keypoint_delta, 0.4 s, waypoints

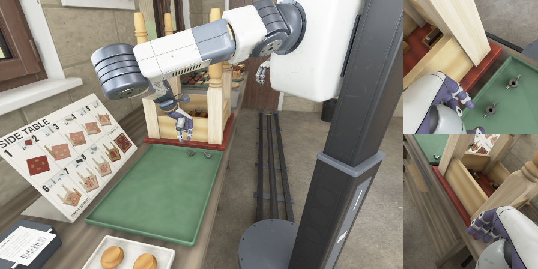R 356 319 1180, 0 99 -14, -93 -5 -37, 60, tips 15 9 124, 21 84 125, 4 85 126, -13 85 122, -28 87 109. L -84 436 778, 0 96 -29, -57 -23 -79, 17, tips 15 -24 124, 15 -69 125, 7 -43 74, -10 -40 66, -21 -39 59. Base. Camera 1284, -2 47 88, 100 3 0

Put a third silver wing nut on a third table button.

R500500500504500502496500498t500500500i500500500m500500500r500501500l500500500 L524529472507516547493504557t500499500i500500500m500500500r500500499l500500499 B500500500
